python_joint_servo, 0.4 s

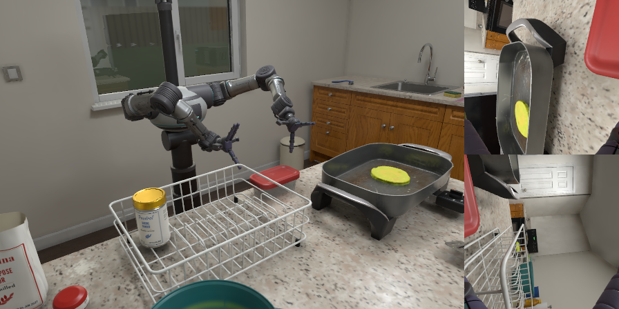R joints 110 -6 40 103 7 91 -38, 439 19 168, 98 14 11, -11 2 99, 83, tips 0 -73 79, 8 73 79, -8 73 80. L joints 118 45 46 89 60 21 -108, 521 219 166, 82 -18 -55, -56 -6 -82, 83, tips 0 73 78, 8 -73 80, -8 -73 80. Torso joints 389. Camera 1235 -535 525, -78 51 -37, 56 83 -4
right.servo_j([1.924, -0.107, 0.690, 1.800, 0.126, 1.589, -0.662])
right.gripper.move(0.083)
right.move_thumb(0.000, -0.073, 0.079)
right.move_index(0.008, 0.073, 0.079)
right.move_middle(-0.008, 0.073, 0.080)
left.servo_j([2.065, 0.782, 0.800, 1.549, 1.039, 0.365, -1.892])
left.gripper.move(0.083)
left.move_thumb(0.000, 0.073, 0.078)
left.move_index(0.008, -0.073, 0.080)
left.move_middle(-0.008, -0.073, 0.080)
torso.move(0.389)

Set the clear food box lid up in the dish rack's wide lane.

right.servo_j([1.759, -0.144, 0.598, 1.437, 0.049, 1.374, -0.614])
left.servo_j([1.848, 0.653, 0.852, 1.305, 0.946, 0.271, -1.811])
left.move_index(0.008, -0.073, 0.079)
left.move_middle(-0.008, -0.073, 0.079)
